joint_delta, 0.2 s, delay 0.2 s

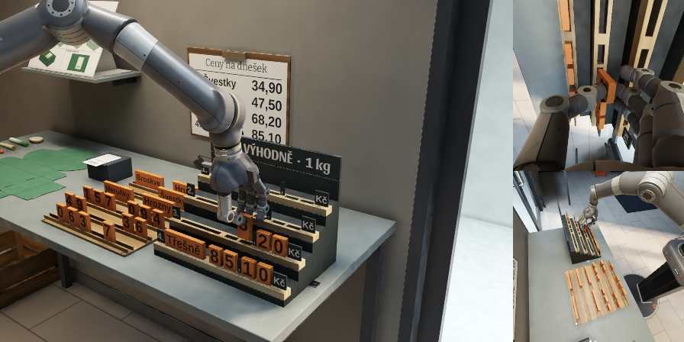R joints 19 60 -36 75 35 65 -102, 627 -419 998, 21 5 -98, 95 24 22, 8, tips 0 0 170, 30 39 178, 0 32 179, -30 37 178. Torso joints 902. Camera -56 -1275 1517, 61 71 -34, 76 -65 0

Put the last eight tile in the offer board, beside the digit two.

R517498518510528483481497t500501499i500500501m500498500r500500500
